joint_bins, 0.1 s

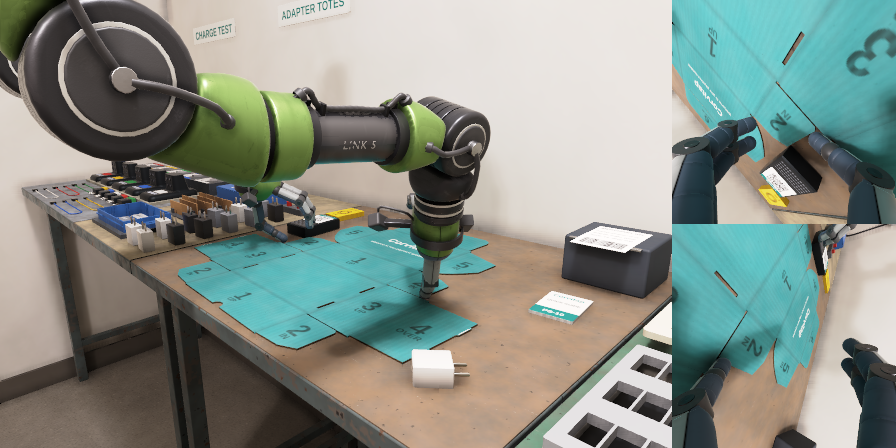R joints 13 13 74 15 -76 -56, 646 -225 72, 64 55 -53, 39 36 85, 122, tips 0 -68 147, 12 71 146, -12 71 146. L joints -9 27 52 -14 -74 -46, 691 111 35, 45 -37 -81, -33 78 -53, 57, tips 0 36 145, 12 -38 146, -12 -38 146. Torso joints 747. Base. Camera 49 -602 299, 71 66 -26, 67 -74 -3

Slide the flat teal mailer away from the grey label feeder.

128 119 139 128 126 129 254 128 128 128 128 128 128 128 128 128 130 122 138 132 121 123 129 128 128 128 128 128 128 128 128 128 128 128 128 128
